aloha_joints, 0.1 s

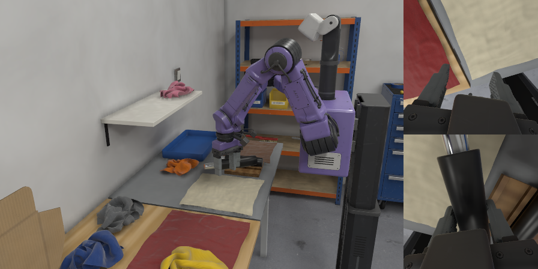R joints 116 31 54 115 -57 -73 63, 424 -98 90, 0 -1 -100, 52 -85 1, 49. L joints 161 8 19 125 -9 -48 12, 402 162 170, 0 0 -100, -54 -84 0, 67. Torso joints 736. Base. Camera 102 1361 732, 29 -90 -32, -95 -30 -3
[2.803, 0.146, 0.329, 2.181, -0.158, -0.832, 0.211, 0.71, 2.031, 0.540, 0.939, 2.009, -0.993, -1.274, 1.094, 0.53, 0.736, 0.000, 0.000, 0.000]

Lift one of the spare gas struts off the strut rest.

[2.792, 0.176, 0.354, 2.255, -0.265, -0.771, 0.086, 0.68, 1.978, 0.484, 0.997, 1.967, -0.995, -1.294, 0.949, 0.42, 0.737, 0.000, 0.000, 0.000]
